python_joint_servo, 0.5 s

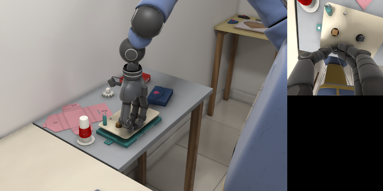R joints 139 1 -119 124 -42 27 -66, 499 138 62, 1 -1 -100, 14 -99 1, 16, tips 0 -20 176, 15 18 177, -15 19 178. Torso joints 443. Camera -22 822 653, 50 -71 -49, -82 -58 1
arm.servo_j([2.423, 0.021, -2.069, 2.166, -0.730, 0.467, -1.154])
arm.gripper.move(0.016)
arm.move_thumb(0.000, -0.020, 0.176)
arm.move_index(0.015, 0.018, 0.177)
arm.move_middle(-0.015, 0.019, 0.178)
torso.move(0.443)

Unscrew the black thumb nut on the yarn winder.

arm.servo_j([2.491, -0.014, -2.136, 2.177, -0.619, 0.481, -2.134])
arm.gripper.move(0.001)
arm.move_thumb(0.000, -0.008, 0.171)
arm.move_index(0.015, 0.008, 0.174)
arm.move_middle(-0.015, 0.009, 0.174)
